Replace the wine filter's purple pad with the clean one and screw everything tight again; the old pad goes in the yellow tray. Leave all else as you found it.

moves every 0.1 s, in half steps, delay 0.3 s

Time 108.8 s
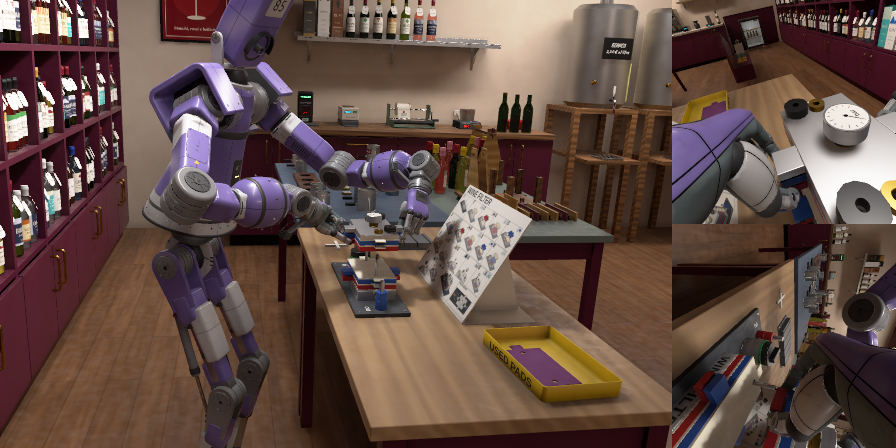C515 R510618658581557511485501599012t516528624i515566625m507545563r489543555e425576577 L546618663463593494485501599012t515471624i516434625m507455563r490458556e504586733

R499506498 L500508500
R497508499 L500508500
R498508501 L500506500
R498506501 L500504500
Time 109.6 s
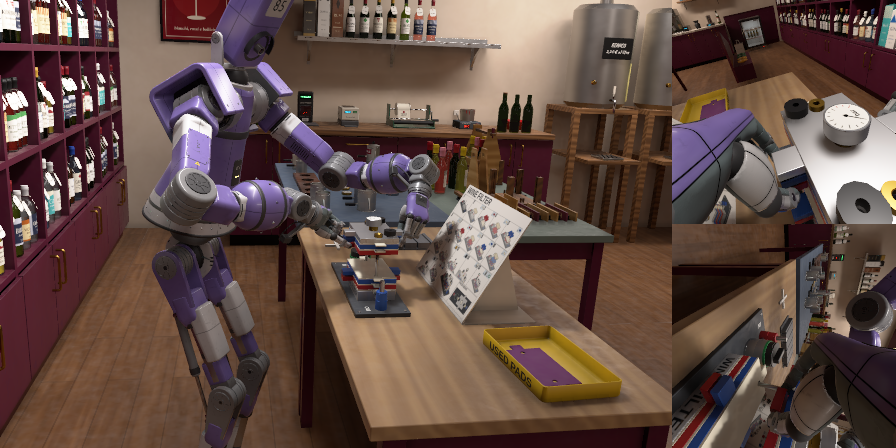C515 R510621658581557511485501599012t516528624i515566625m507545563r489543555e425577578 L546621663463593494485501599012t515471624i516434625m507455563r490458556e503587732

R498504501 L501502502
L500500500
hold
hold
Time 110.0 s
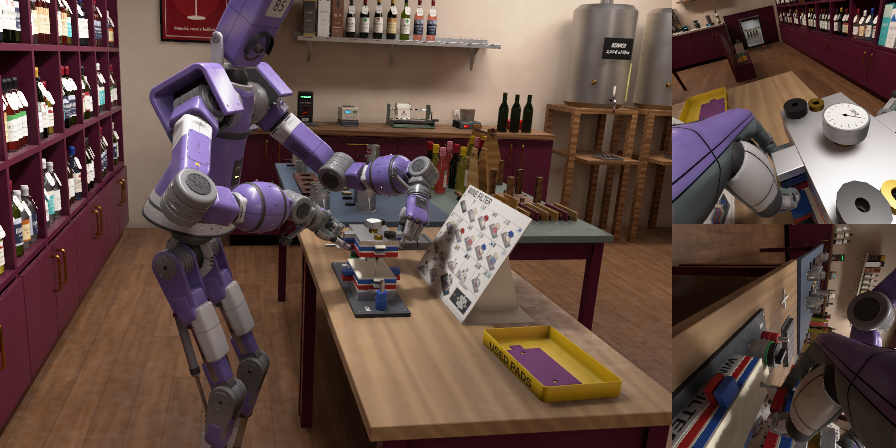C515 R510622658581557511485501599012t516528624i515566625m507545563r489543555e425577578 L546622663463593494485501599012t515471624i516434625m507455563r490458556e503587732

R497502499500498500500 L500502500
R497508499 L500506500
R500510500 L500510500
R498508501 L500508500
R498510501 L501508502
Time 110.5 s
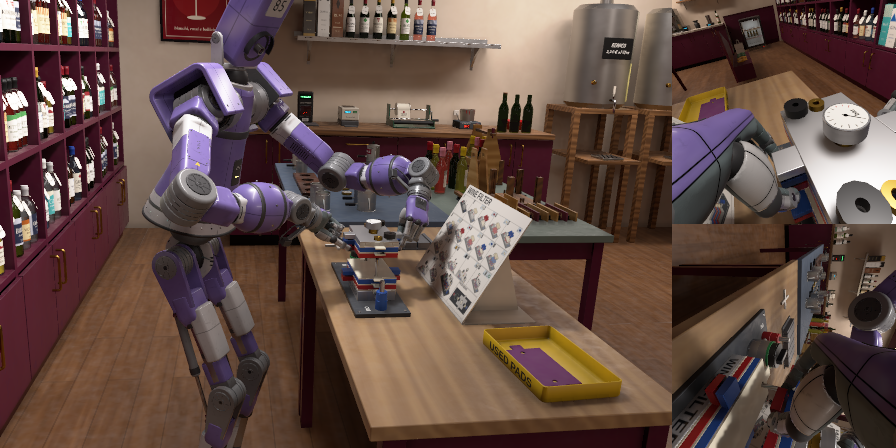C515 R510623658581557512484501599012t516528624i515566625m507545563r489543555e426577578 L546623663463593494485501599012t515471624i516434625m507455563r490458556e503587732

R498510501t498516495 L500506500
L500504500
hold
hold
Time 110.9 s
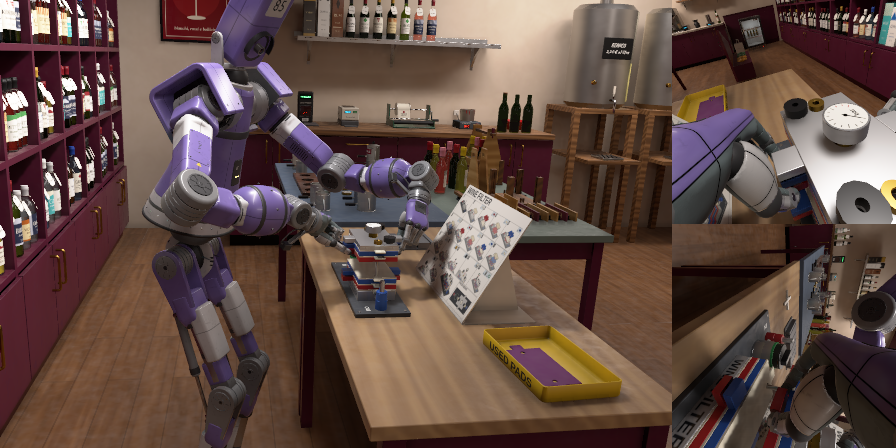C515 R510626658581557512484501599012t516528624i515566625m507545563r489543555e426577578 L546625663463593494485501599012t515471624i516434625m507455563r490458556e503588732

hold
R497502499 L499500503500498500500
R497508499 L499506503
R497510499 L500510500
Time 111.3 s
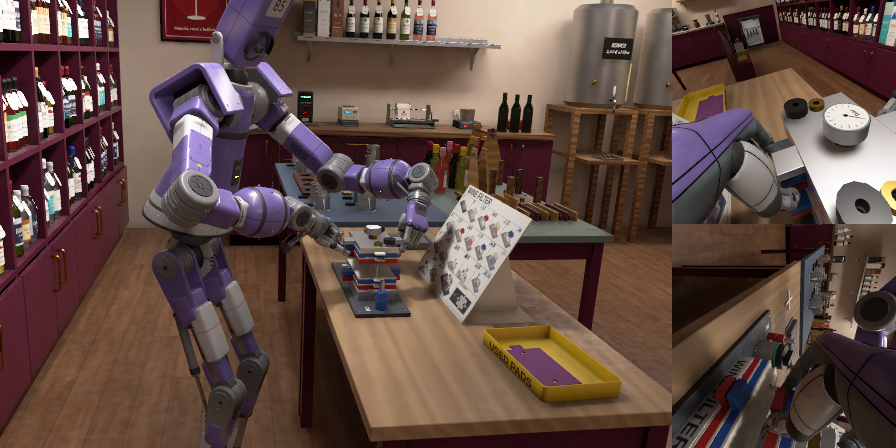C515 R510626658581557512484501599012t515528624i515566625m507545563r489543555e426578578 L546626663463593494485501599012t515471624i516434625m507455563r490458556e502588732

R499510498 L500508500
R499510498 L500508500
R498508501 L500508500
R498504501
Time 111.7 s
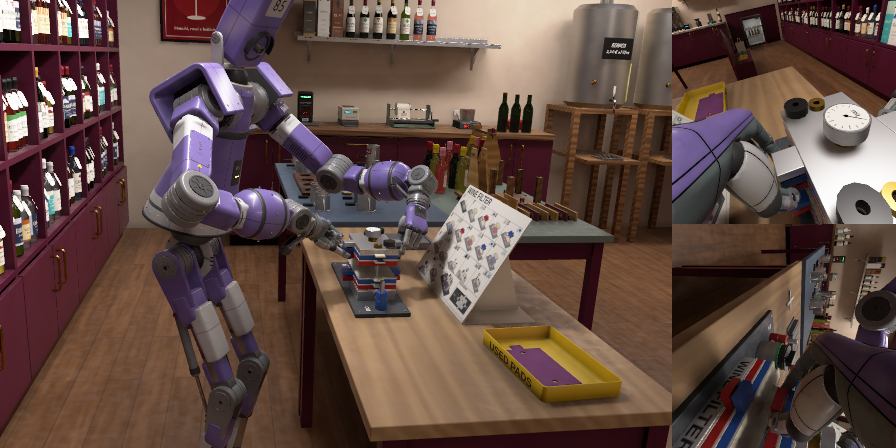C515 R510629657581558512484501599012t515528624i515566625m507545563r489543555e426578578 L546628663463593493484501599012t515471624i516434625m507455563r490458556e502589732

hold
hold
hold
R498500501 L500500500
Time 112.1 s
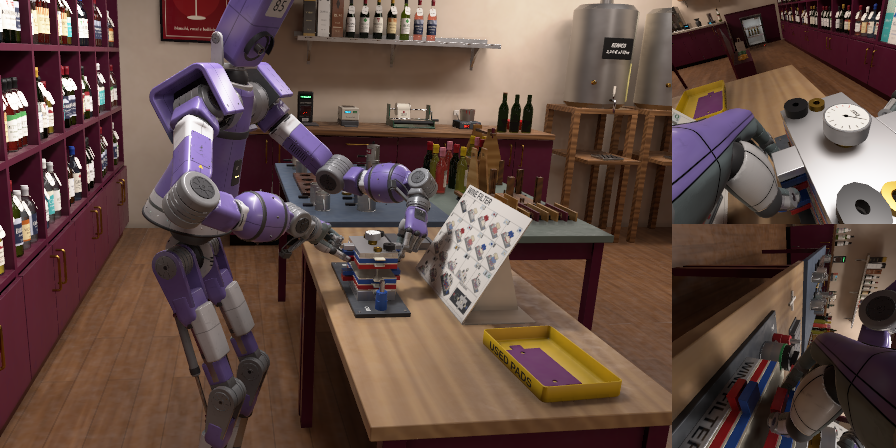C515 R510630658581557512484501599012t515528624i515566625m507545563r489543555e426578579 L546630663463593493484501599012t515471624i516434625m507455563r490458556e502589732

R498504501 L500502500
R498506501 L500504500
R497504499 L500504500
R497504499 L500504500
R498504501 L500504500
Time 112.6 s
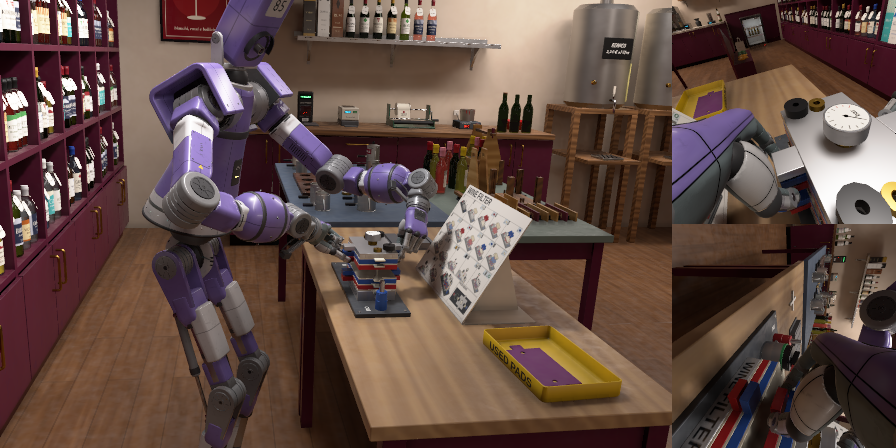C515 R510631658581557512484501599012t515528624i515566625m507545563r489543555e426579579 L546630663463593493484501599012t515471624i516434625m507455563r490458556e502589731

R498504501 L500504500
R498504501 L500504500t503485496r500499500
R498506501 L500504500
R498504501 L498502501
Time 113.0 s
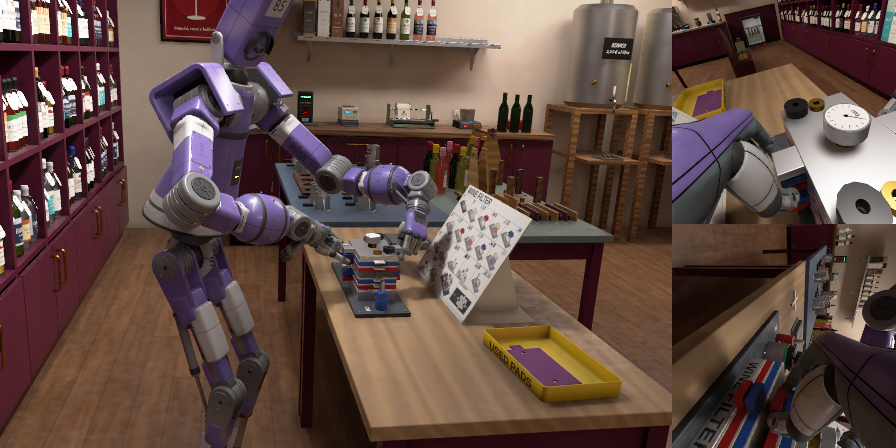C515 R510632658581557512484501599012t515528624i515566625m507545563r489543555e427579579 L546632663463593493484501599012t515471624i516434625m507455563r490458556e501589731

L498500501
hold
R499498498
L500496500
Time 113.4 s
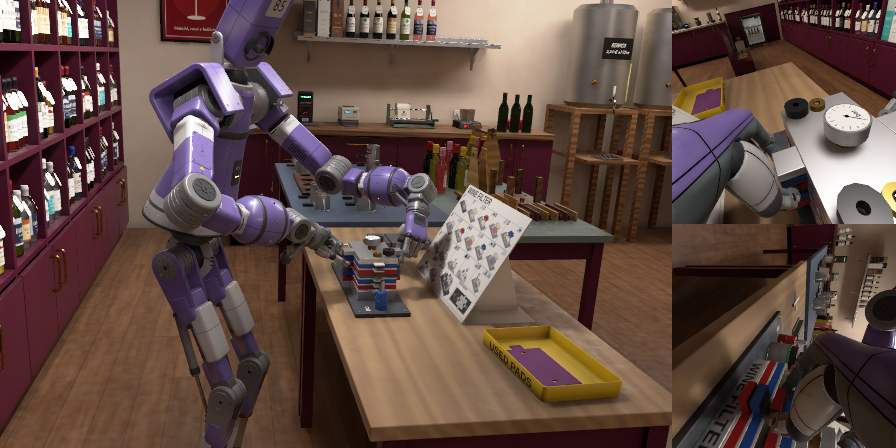C515 R510634658581557512484501599012t515528624i515566625m507545563r489543555e427579579 L546634663463593493484501599012t515472624i516434625m507455563r490457556e501589731

hold
R498498501
R498502501 L500500500
R498506501 L500506500
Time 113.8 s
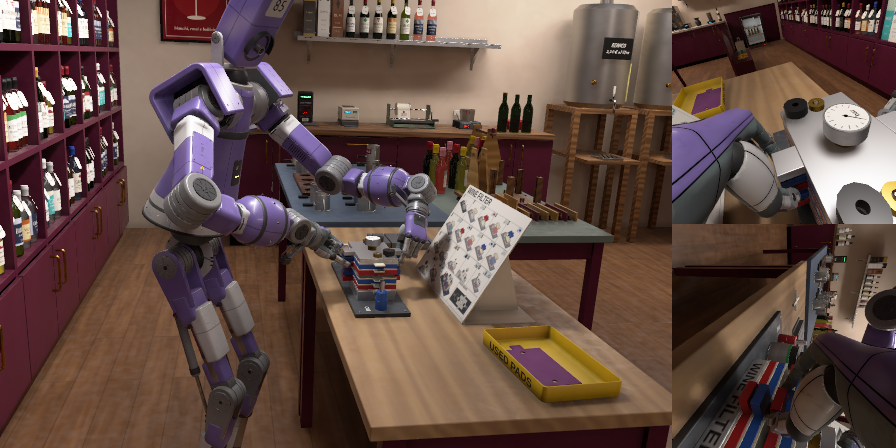C515 R510634657581557512484501599012t515528624i515566625m507545563r489543555e427579579 L546634663463593493484501599012t515472624i516434625m507455563r490457556e501589731

R498508501 L500508500
R498508501t499512497i502488497 L498508501t501488497i501512497
R500506500502500499500t500504499i501496499 L499504498t500496499i500504499
R500502500503502501500t500499500i500501500 L499500498503502501500t500501500i500499500
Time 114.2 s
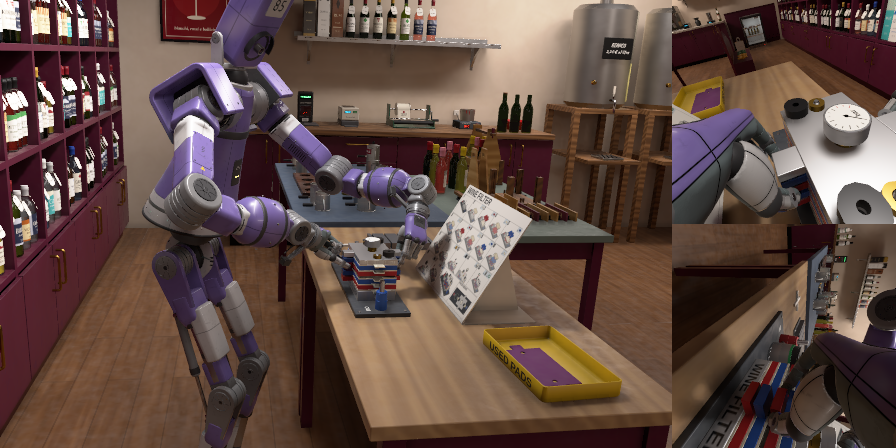C515 R510636658581558512484501599012t515528624i515566625m507545563r489543555e427580580 L546635663463593493484501599012t515472624i516434625m507455563r490457556e501589731

R496500500t500499500i500501500 L502498499i501499500
R490496498t500498500i500502500 L504492500t501501500i501498500
R480488496t500498500i500502500 L508478503t500502500i500497500
R469478496t500494500i500505500m500500502r500499502 L515462504t500507500i499494500m500500502r500501501
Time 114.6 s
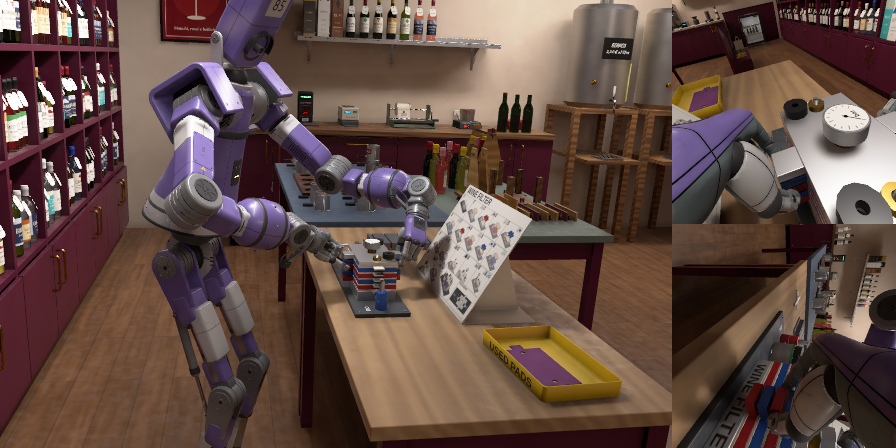C515 R510636658581557512485500599015t515526624i515567625m507545563r489543555e427580580 L546636663462592495485500599015t515474624i515433625m507455563r490457556e502589730

R449464492t500492500i500507500m500499506r500499505 L522442504t500509500i499493500m500501505r500501505
R439456490 L527432504t500507500m500500506r500501505
R457470495m499500506r500499505 L519450502t500503500m500500506r500501505
R486490498m499500506r501499505 L507482501m500500506r500501505
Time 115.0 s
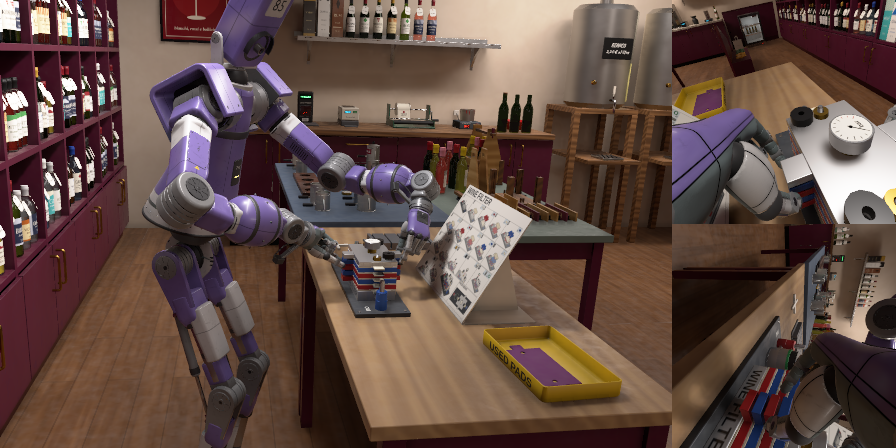C515 R503632657581558512485500599023t515521624i515572625m507544565r489542557e421577578 L548628664462592495485500599024t515480624i515427625m507456565r490458558e504586730

Lm500501505r500501504
Rr500499503 Lr500501503
Rr500499502
hold
